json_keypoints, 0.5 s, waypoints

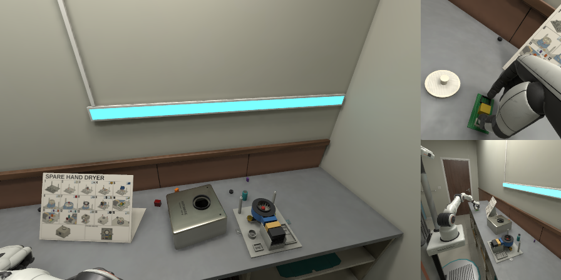R 504 759 42, 3 17 -98, 99 14 5, 23, tips 21 36 177, 22 97 178, 9 62 105, -14 57 94, -30 55 85. Base. Camera 30 139 776, 86 -21 -47, -24 -97 0
{"arm": {"points": [501.0, 738.3, 160.4, 483.4, 756.1, 41.2, 525.5, 762.0, 43.4], "thumb": [21.1, 35.6, 176.7], "index": [21.7, 97.1, 178.2], "middle": [9.0, 61.8, 105.1], "ring": [-13.9, 57.3, 93.9], "little": [-30.3, 55.3, 84.6]}, "base": [0.0, 0.0, 0.000]}

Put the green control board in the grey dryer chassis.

{"arm": {"points": [501.2, 738.0, 148.7, 483.7, 755.9, 29.4, 526.0, 761.8, 31.8], "thumb": [21.0, 35.4, 176.2], "index": [20.8, 97.4, 177.7], "middle": [8.9, 61.7, 105.2], "ring": [-13.9, 57.4, 94.1], "little": [-30.0, 55.3, 84.8]}, "base": [0.0, -0.1, 0.000]}
